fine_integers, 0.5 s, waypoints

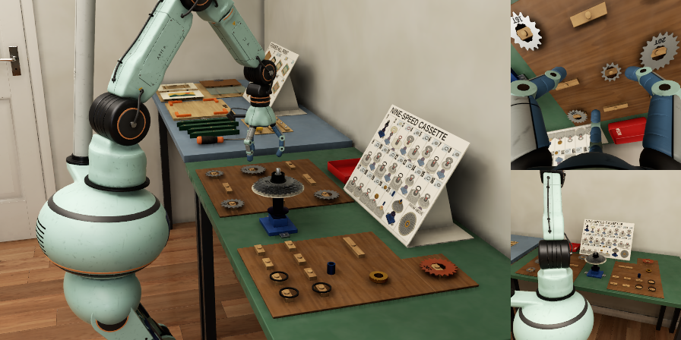R 432 127 119, -1 -1 -100, 85 52 -1, 96, tips 0 -56 146, 49 28 147, -49 28 146. Base. Camera -362 -1550 718, 40 86 -33, 91 -42 -1
43177,12651,11940,-15346,-27383,162,9595,0,-5605,14631,4856,2768,14663,-4857,2783,14647,0,0,0

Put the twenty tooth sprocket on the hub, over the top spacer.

47239,26910,5144,-15815,-27052,105,9642,0,-5621,14630,4837,2821,14606,-4946,2861,14644,-4,1,0
